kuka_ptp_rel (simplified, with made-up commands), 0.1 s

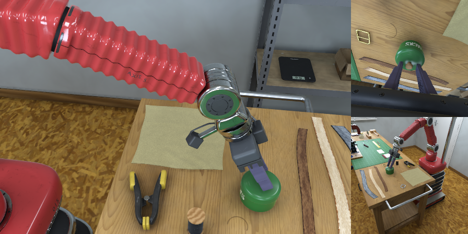R joints -10 24 93 -1 36 1, 711 118 80, 45 7 -89, -17 99 -1, 38. Camera 586 -366 682, -11 73 -67, 99 14 -1

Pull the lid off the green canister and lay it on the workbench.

PTP_REL {A1 0.00, A2 0.07, A3 -0.07, A4 0.00, A5 0.00, A6 0.00}
GRIP(0.4)
